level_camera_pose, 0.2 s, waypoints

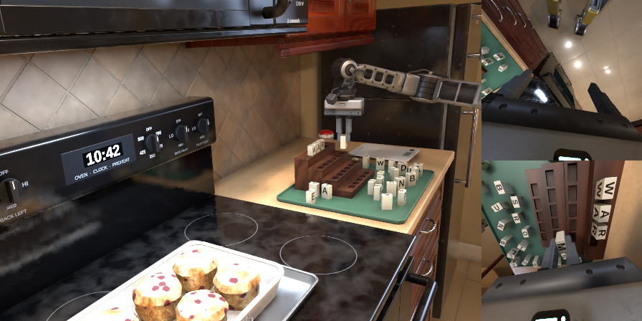R 301 325 1244, 0 100 -1, -91 1 42, 15. L 547 193 785, 0 100 0, 25 0 -97, 110. Camera 470, -2 29 96, 100 6 0
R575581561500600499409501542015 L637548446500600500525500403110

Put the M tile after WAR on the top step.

R570581572500600500414500551000
